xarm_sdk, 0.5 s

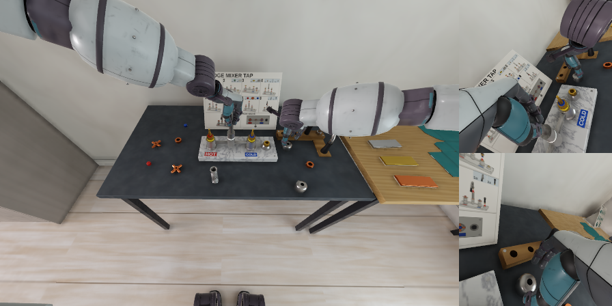R 739 -291 853, 1 -1 -100, 63 -77 2, 60, tips 21 18 153, 34 98 154, 9 99 155. L 715 3 980, 0 0 -100, -79 61 0, 3, tips 20 -46 153, 33 -64 153, 8 -75 153. Base. Head 1 52. Camera 202 3 1408, 62 1 -78, 2 -100 0
right.set_servo_cartesian([739.0, -291.3, 852.6, 178.9, -0.1, 39.4])
right.set_gripper_position(428)
right.move_thumb(21.2, 17.9, 153.1)
right.move_index(33.8, 98.0, 154.5)
right.move_middle(9.3, 98.5, 154.7)
left.set_servo_cartesian([714.6, 2.8, 980.3, 179.9, 0.0, -127.8])
left.set_gripper_position(22)
left.move_thumb(20.4, -46.3, 152.8)
left.move_index(32.8, -64.1, 152.7)
left.move_middle(7.9, -75.4, 153.0)
base.move(0.0, 0.0, 0.0)
head.move(1.0, 51.6)

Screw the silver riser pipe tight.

right.set_servo_cartesian([739.8, -292.1, 851.3, 179.0, -0.1, 39.4])
right.set_gripper_position(427)
right.move_thumb(21.4, 17.6, 153.1)
right.move_index(33.8, 97.5, 154.5)
right.move_middle(9.2, 98.2, 154.6)
left.set_servo_cartesian([719.8, -2.0, 983.2, 180.7, 0.3, -148.5])
left.set_gripper_position(0)
left.move_thumb(24.9, -76.2, 140.4)
left.move_index(30.3, -54.4, 148.0)
left.move_middle(8.2, -64.5, 148.1)
base.move(0.1, -0.1, 0.0)
